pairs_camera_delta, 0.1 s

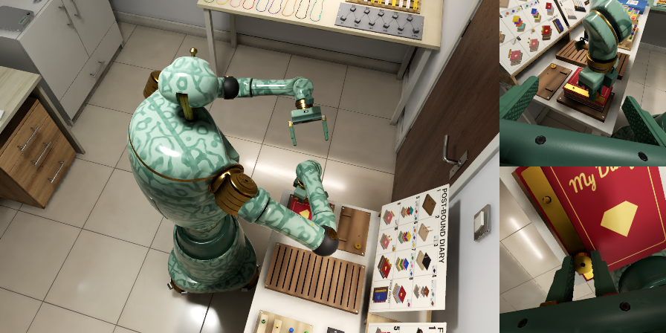R 214 124 1594, 1 51 86, -52 74 -43, 22. L 231 -101 1510, 15 98 -12, -98 16 14, 110. Base. Camera 1521, -2 -51 -86

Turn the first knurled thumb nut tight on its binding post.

R: position x=-1 y=+0 z=+0 rotation rx=-0.3 ry=-6.1 rz=-9.2 grip=+13 | L: position x=+0 y=+0 z=+0 rotation rx=+0.1 ry=+0.0 rz=+0.0 | base forward=+0 left=+0 turn_left=+0.0
